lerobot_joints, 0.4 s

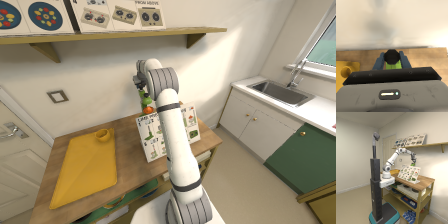R joints 7 36 69 8 41 -14, 817 -72 321, 58 2 -81, 4 -100 0, 41. Torso joints 564. Base. Camera 0 112 726, 69 -35 -63, -46 -89 0
{"j1.pos": 7.1, "j2.pos": 35.7, "j3.pos": 68.6, "j4.pos": 8.2, "j5.pos": 40.8, "j6.pos": -14.1, "grip.pos": 37, "t1.pos": 563.8, "forward.pos": 0.0, "left.pos": 0.0, "turn_left.pos": 0.0}

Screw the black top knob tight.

{"j1.pos": 0.6, "j2.pos": 38.0, "j3.pos": 64.6, "j4.pos": -22.2, "j5.pos": 48.6, "j6.pos": 41.0, "grip.pos": 33, "t1.pos": 563.7, "forward.pos": -0.1, "left.pos": 0.0, "turn_left.pos": 0.0}
